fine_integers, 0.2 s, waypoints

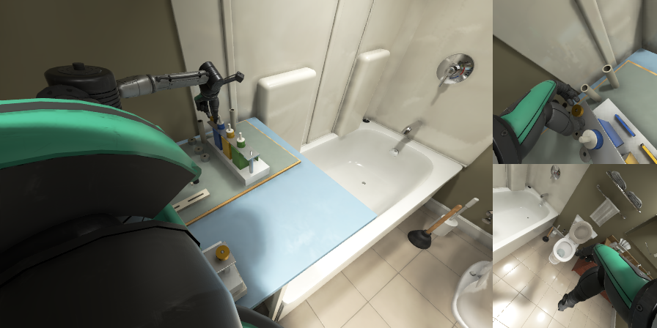R 423 -420 512, 0 0 -100, 100 0 0, 96, tips 15 -12 123, 21 106 124, 4 106 125, -13 107 122, -28 104 102. L 420 700 151, 0 0 -100, -23 -97 0, 36, tips 15 -21 125, 24 -72 125, 6 -72 125, -10 -40 64, -21 -39 59. Base. Head 50 42. Camera 68 64 559, 46 57 -68, 76 -65 -2
42312,-42018,51192,-22194,-22206,21,9600,1493,-1202,12307,2112,10564,12424,394,10632,12533,-1255,10667,12163,-2815,10435,10223,42042,69952,15104,-31185,3633,9,3574,1476,-2138,12453,2397,-7200,12511,579,-7226,12526,-1003,-3983,6439,-2136,-3889,5873,0,0,0,8657,7346

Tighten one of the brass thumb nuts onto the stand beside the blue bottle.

42318,-42007,51196,-22194,-22206,19,9600,1492,-1200,12307,2112,10562,12425,393,10631,12533,-1256,10666,12163,-2816,10434,10224,42129,70352,15171,-31185,3631,8,3569,1472,-2152,12454,2394,-7206,12508,576,-7234,12523,-1005,-3986,6608,-2128,-3894,5917,11,7,4,8640,7328
